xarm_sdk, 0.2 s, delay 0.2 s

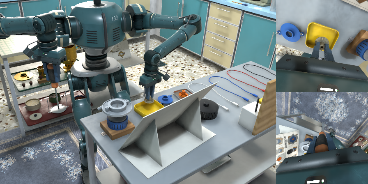R 471 -309 324, 0 0 -100, -68 -73 0, 29. L 389 145 94, 0 -1 -100, 33 -94 1, 16. Base. Camera 1437 -393 822, -78 35 -51, 40 92 2
right.set_servo_cartesian([470.7, -309.1, 324.2, -179.8, 0.2, -43.2])
right.set_gripper_position(223)
left.set_servo_cartesian([388.9, 144.9, 93.9, 179.7, 0.3, 19.5])
left.set_gripper_position(127)
base.move(0.0, 0.0, 0.0)

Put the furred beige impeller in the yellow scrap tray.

right.set_servo_cartesian([470.6, -309.0, 324.5, -179.8, 0.2, -43.2])
right.set_gripper_position(0)
left.set_servo_cartesian([388.9, 144.5, 48.0, 179.8, 0.3, 19.5])
left.set_gripper_position(3)
base.move(-0.2, 0.1, 0.0)
